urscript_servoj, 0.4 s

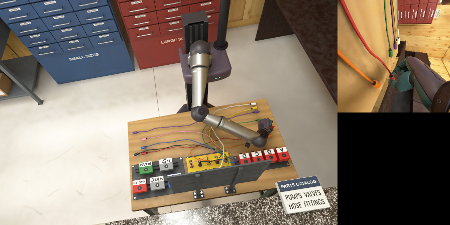R joints 11 110 78 67 137 -72 16, 423 367 41, -7 76 -65, -100 -9 0, 3, tips 15 34 124, 16 60 125, 7 44 64, -10 40 57, -21 40 52. Torso joints 854. Base. Camera 1012 -174 1408, -51 -4 -86, 12 99 -12
servoj([0.1867, 1.9261, 1.3663, 1.1611, 2.3985, -1.2534, 0.2772])
rq_move(247)
set_thumb([0.015, 0.034, 0.124])
set_index([0.016, 0.060, 0.125])
set_middle([0.007, 0.044, 0.064])
set_ring([-0.010, 0.040, 0.057])
set_little([-0.021, 0.040, 0.052])
set_torso([0.854])
set_base([0.000, 0.000, 0.0000])

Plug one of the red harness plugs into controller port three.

servoj([0.3254, 1.7346, 1.4238, 1.2443, 2.4616, -1.4890, 0.3189])
rq_move(255)
set_thumb([0.016, 0.043, 0.121])
set_index([0.018, 0.051, 0.123])
set_middle([0.007, 0.045, 0.063])
set_ring([-0.010, 0.043, 0.057])
